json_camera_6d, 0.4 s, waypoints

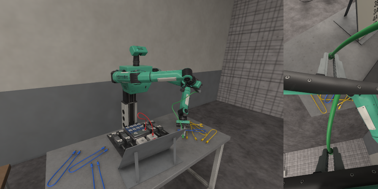R 436 -27 1025, 62 51 60, -54 -27 79, 13. L 342 335 1098, -16 83 -54, -96 0 30, 12. Base. Camera 706, 1 -96 -29
{"right": {"position": [0.436, -0.027, 1.025], "rotation": [-0.570, 0.814, -0.109, -0.543, -0.275, 0.793], "gripper": 0.013}, "left": {"position": [0.342, 0.335, 1.098], "rotation": [-0.247, -0.561, -0.790, -0.955, 0.005, 0.296], "gripper": 0.012}, "base": [0.000, 0.000, 0.000]}

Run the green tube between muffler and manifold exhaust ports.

{"right": {"position": [0.353, 0.025, 0.994], "rotation": [-0.828, 0.557, -0.060, -0.431, -0.564, 0.705], "gripper": 0.000}, "left": {"position": [0.280, 0.205, 1.111], "rotation": [-0.120, -0.606, -0.786, -0.981, -0.050, 0.188], "gripper": 0.000}, "base": [0.000, 0.000, 0.000]}
